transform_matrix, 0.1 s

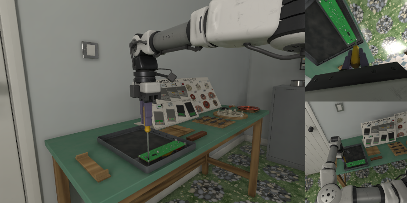R 737 128 156, 0 -1 -100, -74 67 -1, 19. Base. Camera 529 595 299, 36 -92 -16, -93 -37 -2
matrix: -0.674 -0.739 0.002 0.737 -0.739 0.674 -0.006 0.128 0.003 -0.005 -1.000 0.156; gripper: 0.019
base: 0.000 0.000 0.000

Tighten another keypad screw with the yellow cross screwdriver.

matrix: -0.799 -0.602 -0.004 0.737 -0.602 0.799 -0.004 0.128 0.006 -0.001 -1.000 0.148; gripper: 0.009
